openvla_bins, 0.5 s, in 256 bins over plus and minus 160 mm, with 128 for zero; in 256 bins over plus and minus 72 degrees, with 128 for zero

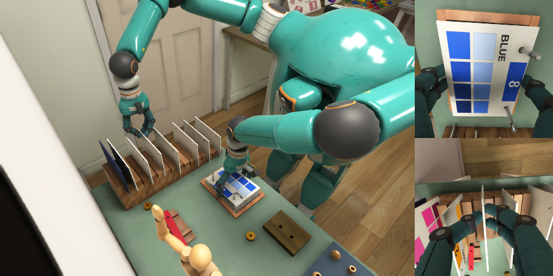R -214 -19 823, 2 73 68, 79 -43 44, 0, tips 0 -9 146, 12 8 148, -12 9 147. L 87 149 833, 0 74 68, -78 42 -47, 100, tips 0 61 145, 12 -56 146, -12 -57 146. Base. Camera 1472, -1 -73 -68

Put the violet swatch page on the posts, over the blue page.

128 128 128 128 128 128 0 128 150 115 128 111 119 128 114 120 128 131 131 128 128 128 174 128 128 128 128 128 128 128 128 128 128 128 128
